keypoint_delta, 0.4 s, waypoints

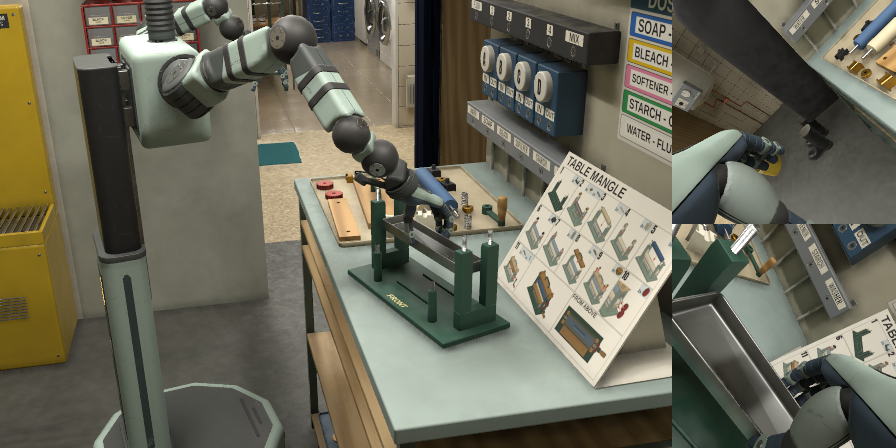R 155 614 1438, 6 99 -9, 88 -1 47, 51, tips 12 8 104, 17 72 106, 3 72 105, -11 72 102. L -212 498 2325, 0 100 0, -93 0 -36, 81, tips 13 10 103, 18 -89 104, 3 -89 105, -11 -90 102. Base. Camera 1605, -1 38 93, 100 3 0

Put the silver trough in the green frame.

R501565497510501511485501496t501522496i501488499m500493499r500497500 L500500500500500500500500500
